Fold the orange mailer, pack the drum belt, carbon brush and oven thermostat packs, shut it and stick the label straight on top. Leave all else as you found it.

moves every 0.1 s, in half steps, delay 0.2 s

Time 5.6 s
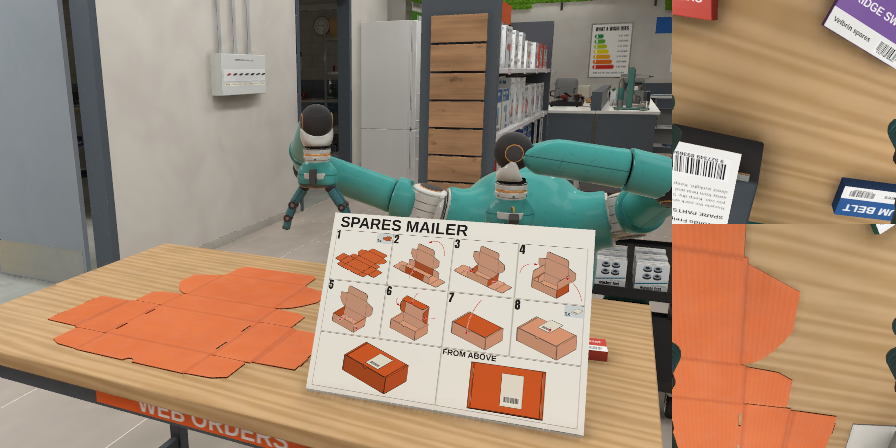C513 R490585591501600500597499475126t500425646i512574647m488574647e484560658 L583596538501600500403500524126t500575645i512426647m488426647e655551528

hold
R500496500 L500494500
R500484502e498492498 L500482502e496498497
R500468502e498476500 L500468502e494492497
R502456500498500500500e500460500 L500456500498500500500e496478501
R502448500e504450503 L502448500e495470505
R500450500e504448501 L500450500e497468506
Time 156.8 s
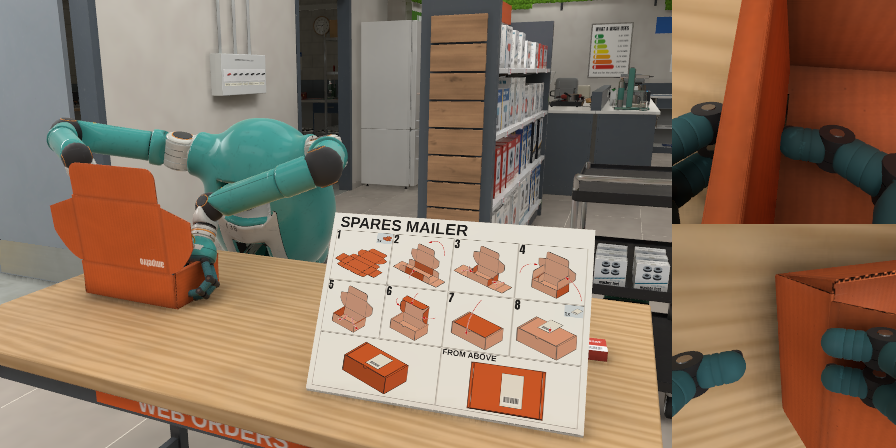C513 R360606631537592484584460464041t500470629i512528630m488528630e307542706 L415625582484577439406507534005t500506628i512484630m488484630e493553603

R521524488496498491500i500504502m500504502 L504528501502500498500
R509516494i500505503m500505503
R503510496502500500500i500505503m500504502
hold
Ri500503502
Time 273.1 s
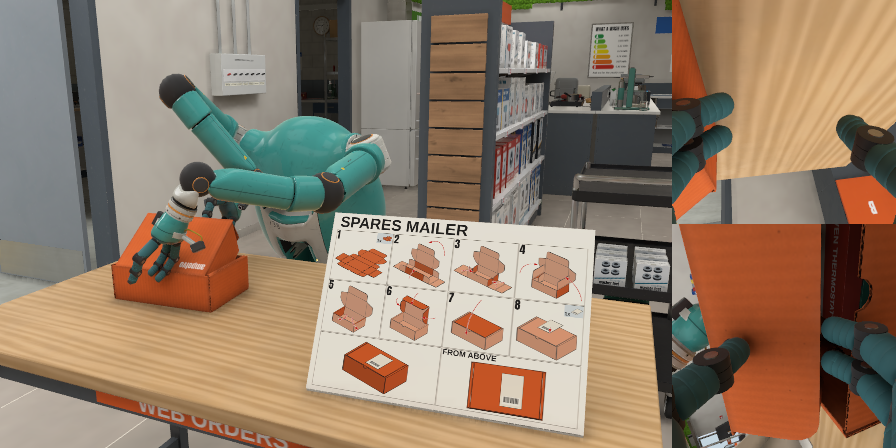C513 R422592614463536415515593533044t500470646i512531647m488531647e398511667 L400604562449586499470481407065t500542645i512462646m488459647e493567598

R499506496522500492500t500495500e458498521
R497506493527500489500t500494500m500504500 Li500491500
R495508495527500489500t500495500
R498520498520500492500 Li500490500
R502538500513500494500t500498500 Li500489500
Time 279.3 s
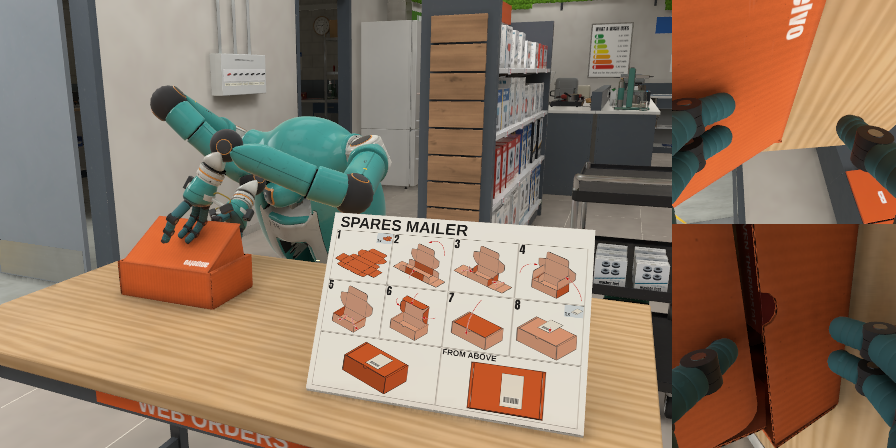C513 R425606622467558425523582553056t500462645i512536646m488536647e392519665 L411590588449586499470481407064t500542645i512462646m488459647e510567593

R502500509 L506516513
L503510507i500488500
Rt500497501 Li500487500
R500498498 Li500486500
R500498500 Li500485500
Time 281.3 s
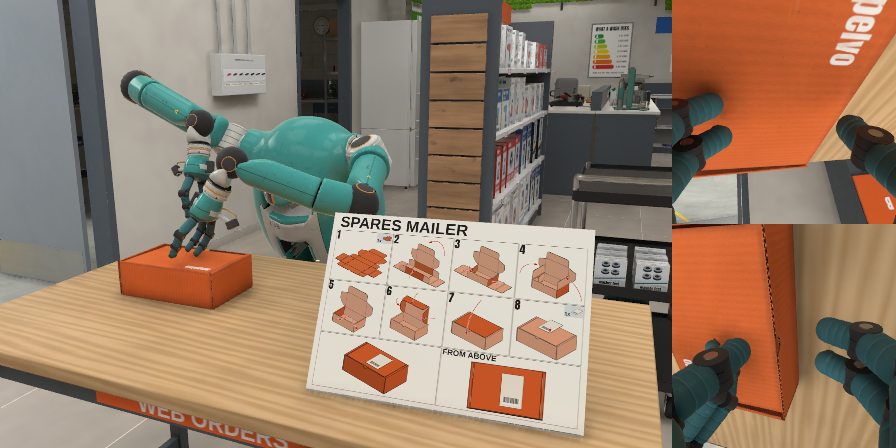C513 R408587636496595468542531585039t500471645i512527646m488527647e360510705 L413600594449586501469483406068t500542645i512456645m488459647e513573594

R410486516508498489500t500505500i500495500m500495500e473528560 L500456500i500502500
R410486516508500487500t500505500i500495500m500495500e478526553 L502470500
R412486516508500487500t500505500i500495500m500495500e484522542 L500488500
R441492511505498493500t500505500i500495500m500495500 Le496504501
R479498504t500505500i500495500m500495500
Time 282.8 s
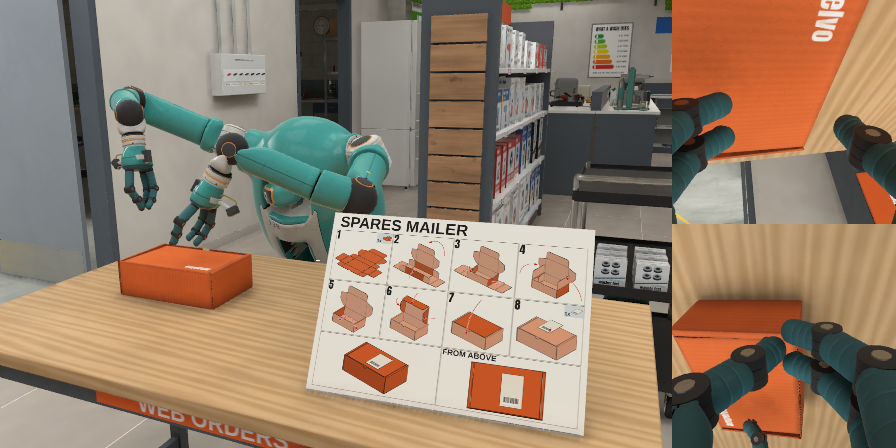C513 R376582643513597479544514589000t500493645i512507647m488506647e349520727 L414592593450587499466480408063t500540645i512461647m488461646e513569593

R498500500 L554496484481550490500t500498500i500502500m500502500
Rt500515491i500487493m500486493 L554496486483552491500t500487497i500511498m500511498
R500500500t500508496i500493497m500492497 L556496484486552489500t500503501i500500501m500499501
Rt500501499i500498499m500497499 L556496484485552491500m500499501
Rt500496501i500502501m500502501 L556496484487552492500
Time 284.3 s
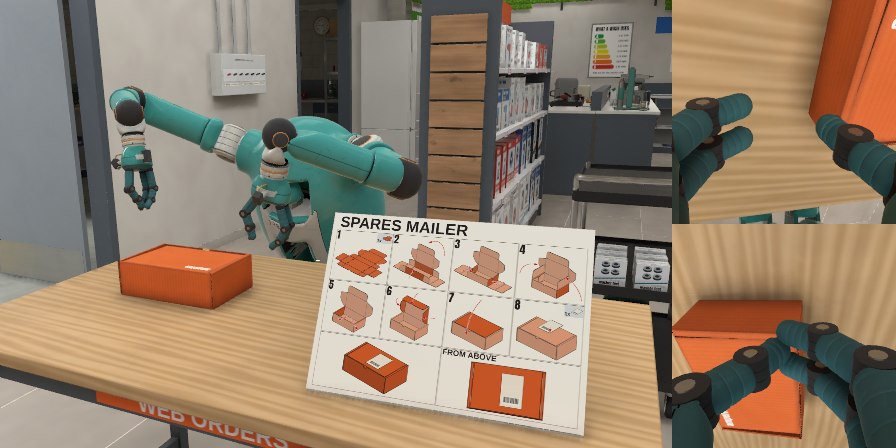C513 R376582642513597479544514589000t500495644i512504646m488504646e349520727 L462589580483597517410478539039t500529645i512473646m488473647e538558593

L554500484500554498500e527468509
Rm500499500 L556498484502554500500e525470509
L556502484502554500500e523478508
L554502484504554501500e519484508
L554498484506554501500e515480507
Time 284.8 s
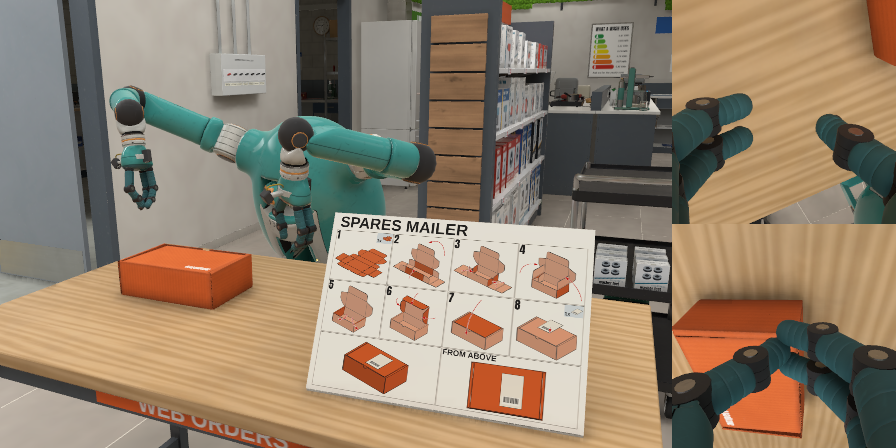C513 R376582642513597479544514589000t500495644i512504646m488504646e349520727 L478589576495597523441478578039t500529645i512473647m488473647e546549595

L556502484506554501500e515478507
L554500484508554501500e513478507
L556500484510554502500e511482504
Ri500499500e500498500 L554500484509552504500e511482508
L554502484511552504500e510478510
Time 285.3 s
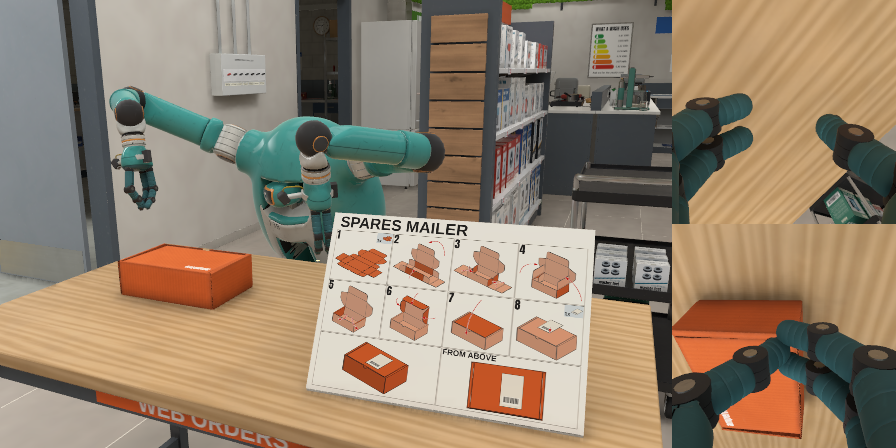C513 R376582643513597479544514589000t500495644i512504646m488503646e349520727 L493589571506596529487472595039t500529645i512473646m488473647e550544597

L554502484511552504500e507486505
L554498484513552507500
Rt500501500 L552500485513550507500
L532502490509532504500e502494502
L511500496e500492502
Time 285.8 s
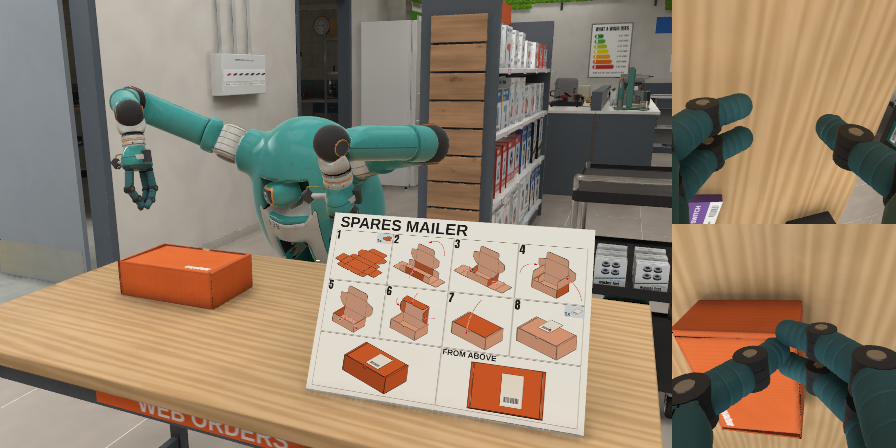C513 R376582643513597479544514589000t500495644i512503646m488503646e349520727 L509589567517593534535462586039t500529645i512473646m488473647e553540599

hold
hold
hold
B500501500
B499505501
B498510502
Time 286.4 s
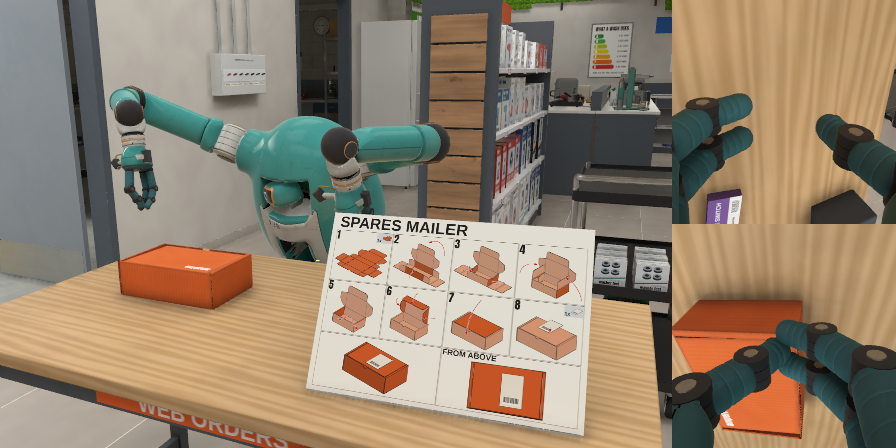C513 R376582642513597479544514589000t500495644i512503646m488503646e349520727 L513589566520591535547459578039t500529645i512473647m488473647e553540599

B498514502
B497517503
B497521504
B496524504
B496527505
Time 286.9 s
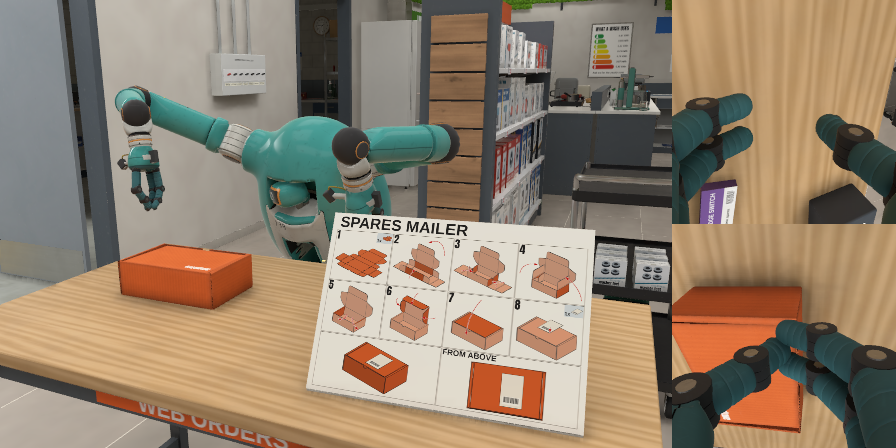C513 R382582640513597479544514589000t500495644i512503646m488503646e355520724 L520589564520591535546459579039t500529645i512473646m488473647e559540597

B495530505
B495532506
B494534506
B494535506
B494537506
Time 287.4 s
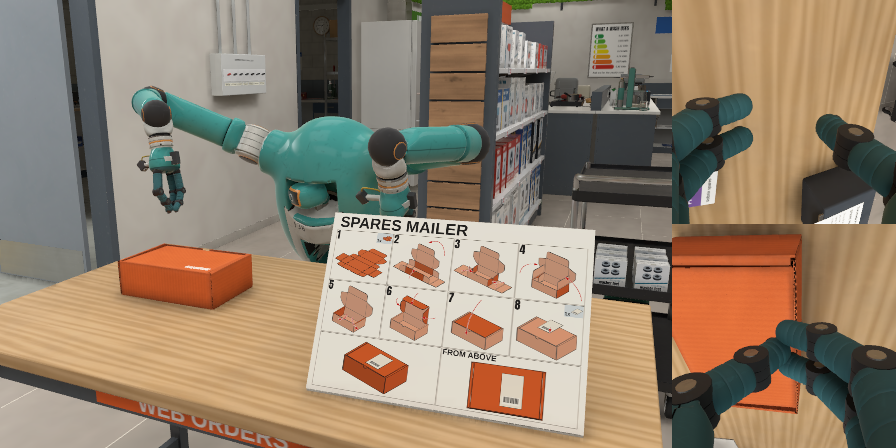C513 R398582632513597479542514590000t500495644i512503646m488503646e369520716 L537589559519591536545459580039t500529645i512473647m488473647e576540593

B494537507
B494537507
B494537506
B494537506
B494536506
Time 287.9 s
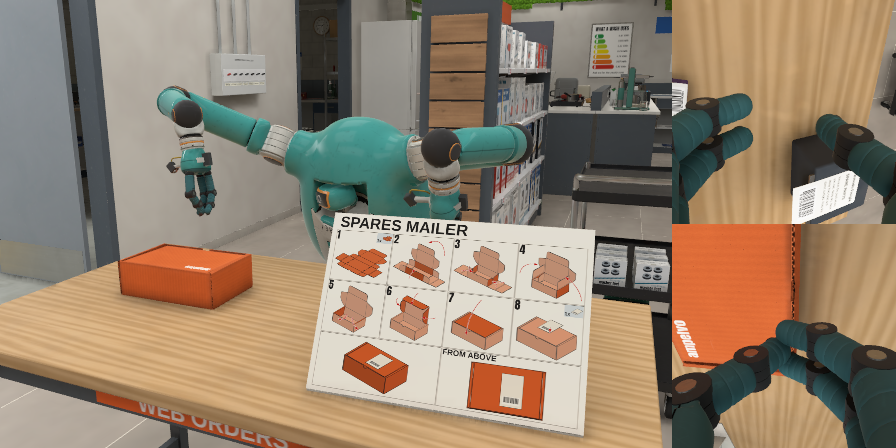C513 R420582623514597480540514591000t500495644i512503646m488503646e389520706 L561589553518591536543459581039t500529645i512473646m488473647e599540588

B495535506
B495533506
B495530506
B495528505
B496525504
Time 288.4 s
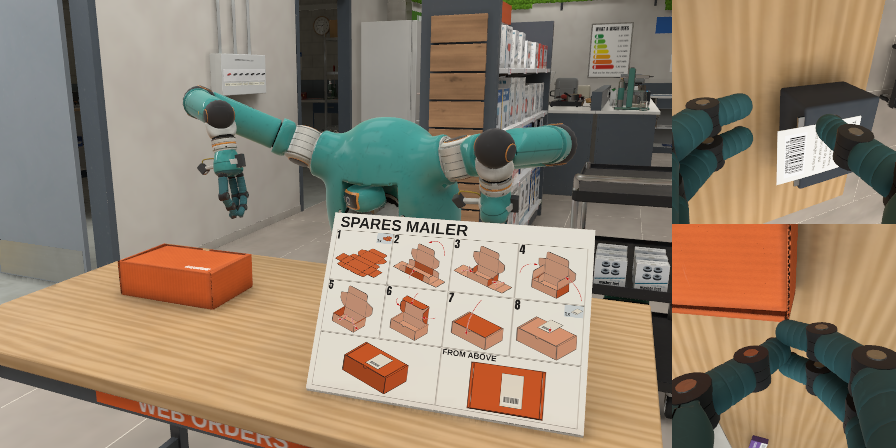C513 R441582614514597480537514592000t500495644i512503646m488503646e408520696 L583589548518591537541459582039t500529645i512473646m488473647e621540584

B497522504
B497518503
B497515502
B498511502
B499507502
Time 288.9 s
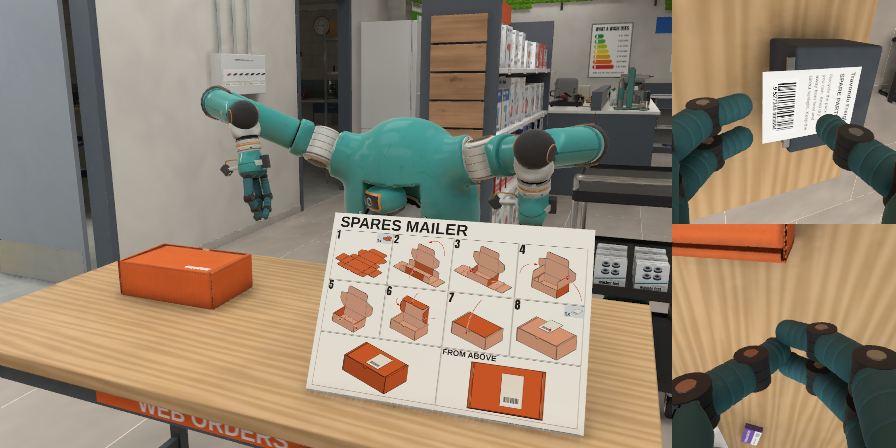C513 R455582609515597480536514592000t500495644i512503646m488503646e421520690 L599589545517591537540459582039t500529645i512473647m488473647e635540581

hold
hold
hold
hold
hold
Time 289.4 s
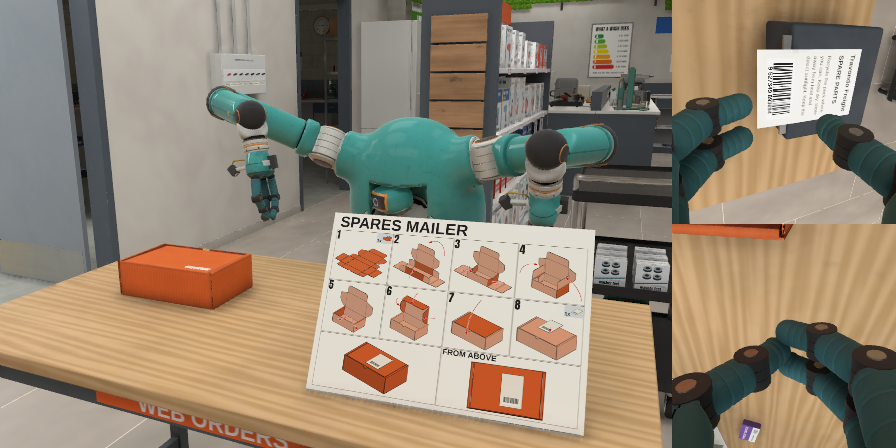C513 R458582607515597480536514592000t500495644i512503646m488503646e424520689 L602589544517591537539459583039t500529645i512473646m488473647e639540581

L504526503
L507552505
L511562506
L511560506
L508552510
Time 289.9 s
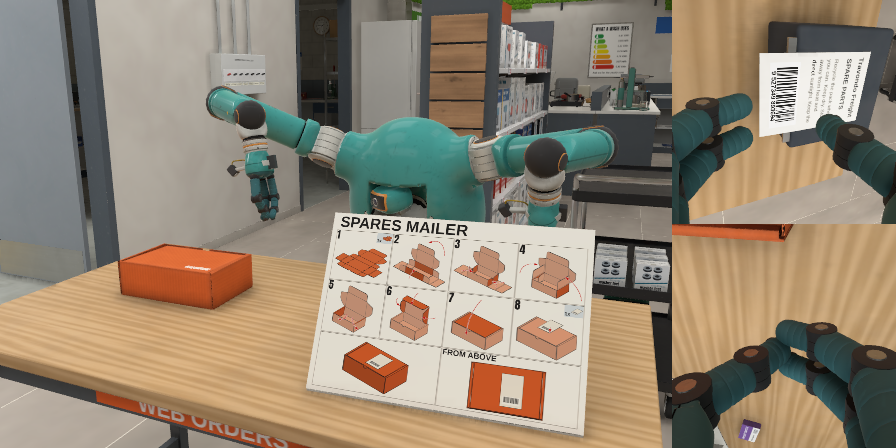C513 R458582608515597480536514592000t500495644i512503646m488503646e424520689 L603594545517591537539459583039t500529645i512473647m488473647e640542581

L507538516
L510520522500502500500
L514506525
L512496523
L508490520
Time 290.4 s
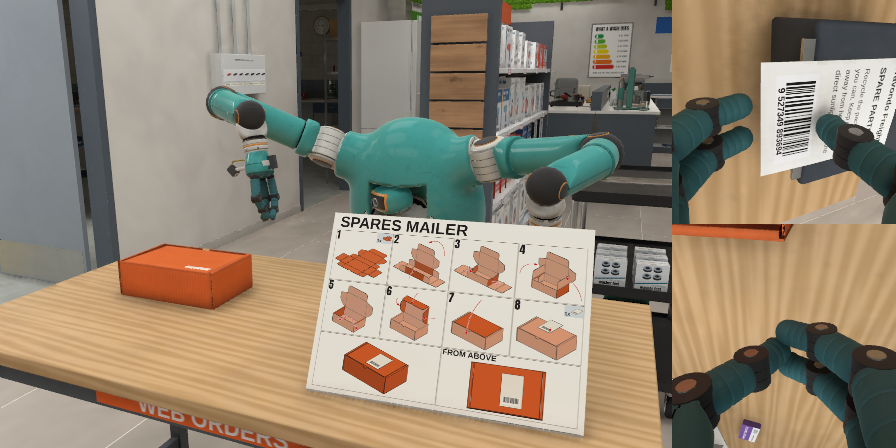C513 R458582608515597480536514592000t500495644i512503646m488503646e424520689 L606606549517591537540459582039t500529645i512473647m488473647e644545583

L506484513
L503480507
L503478505
L505480507
L506482511
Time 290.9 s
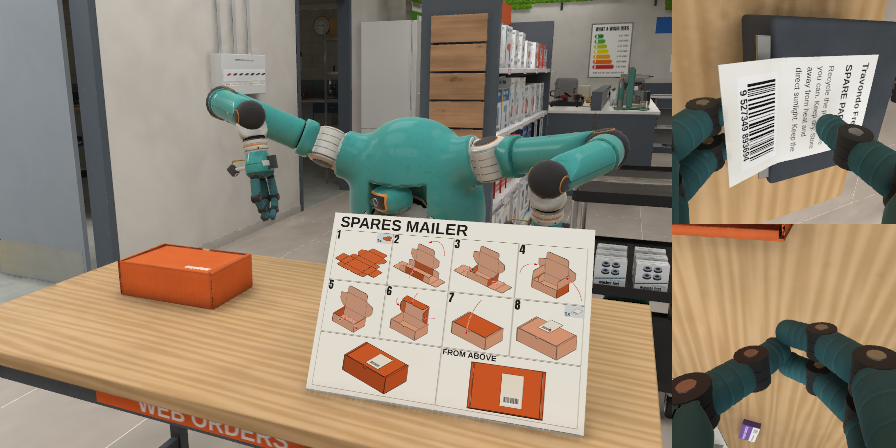C513 R458582608515597480536514592000t500495644i512503646m488503646e424520689 L608604553517591537540459582039t500529645i512473647m488473647e649543586

L506486513t500497500i500504500m500504500
L503492507t500496500i500505500m500505500
L500500500t500496500m500505500
L497502495t500496500i500505500m500505500
L497504495t500496500i500505500m500505500
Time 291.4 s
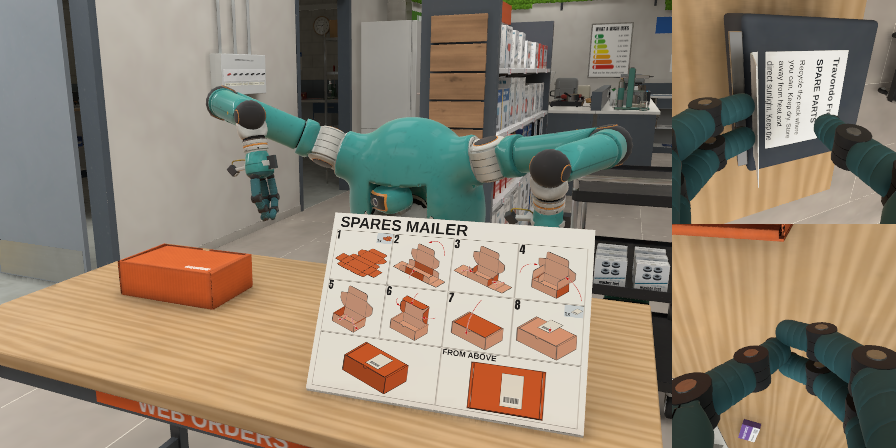C513 R458582608515597480536514592000t500495644i512503646m488503646e424520689 L609599555517591537540459582035t500527645i512475647m488475647e651541588

L499504496t500496500i500505500m500505500
L499502496t500496500i500505500m500505500
L499502496t500496500i500505500m500505500
L499502496t500496500i500505500m500505500
L497504495t500496500i500505500m500505500
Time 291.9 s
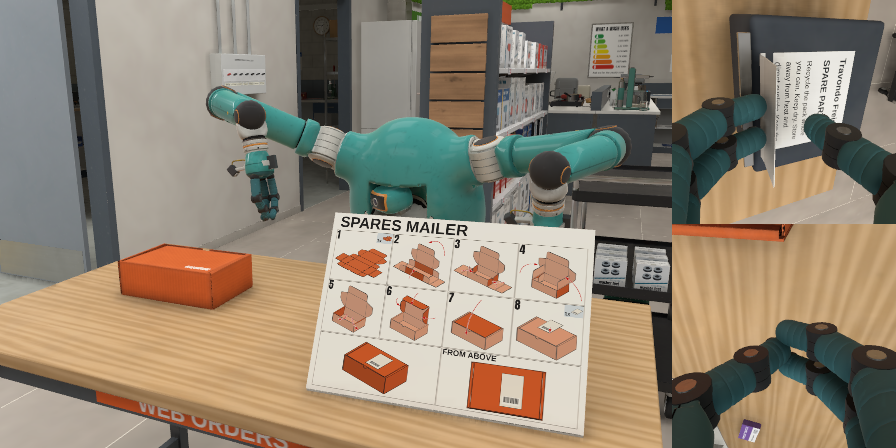C513 R458582608515597480536514592000t500495644i512503646m488503646e424520689 L609600554517591537540459582022t500521645i512482647m488482647e650542587

L497504495t500496501i500505500m500505500
L499502496t500496501i500505500m500505500
L499502496t500496500i500505500m500505500
L497504495t500494500i500505500m500505500
L497504495t500494500i500505500m500506500
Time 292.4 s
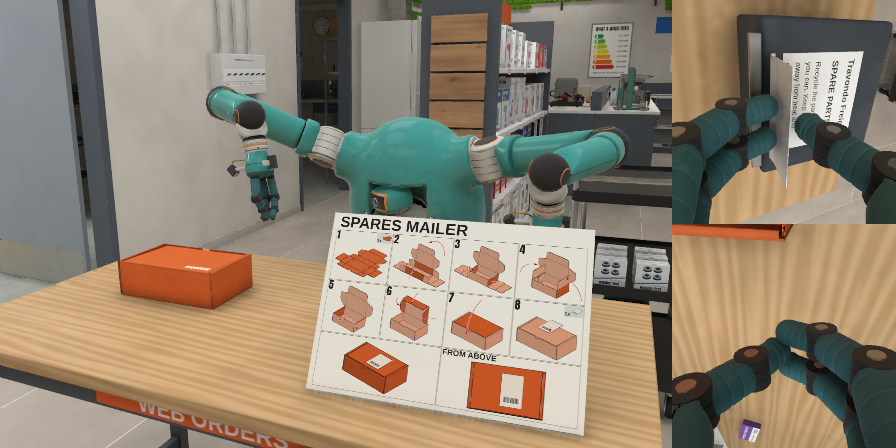C513 R458582608515597480536514592000t500495644i512503646m488503646e424520689 L608600553517591537540459582009t500515646i512489647m488489647e649542586

Lt500495500i500504500
L502498500t500499499i500501499m500501499
L505486507t500496497i500503498m500503498
L508472514t500493496i500505497m500506497
L509466516t500491496i500506497m500507497
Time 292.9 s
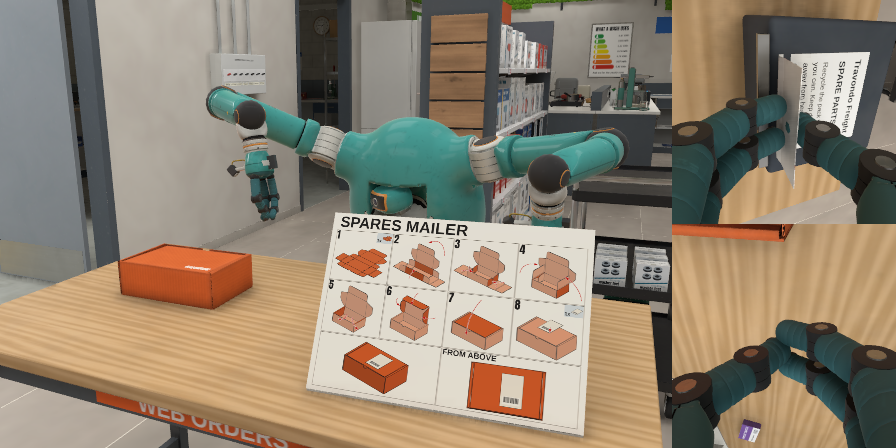C513 R458582608515597480536514592000t500495644i512503646m488503646e424520689 L608601552517591537540459582000t500510646i512493647m488494647e648543586

L509468518
L507468516m500505498e510482512
L506466513
L506460513
L507456516
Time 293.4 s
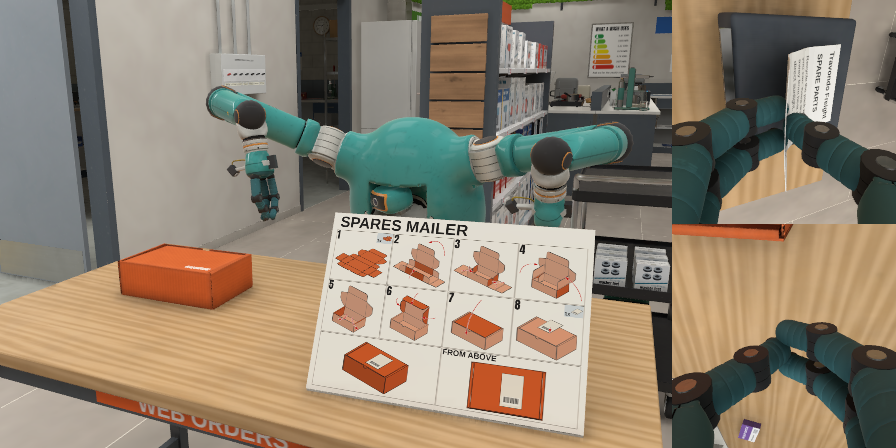C513 R458582608515597480536514592000t500495644i512503646m488503646e424520689 L610593556517591537540459582000t500508645i512494646m488495646e651539589

L507454516e504476511
L508452514e503466515
L506452513e501458516
L506456513e499458516
L504474509e498474510
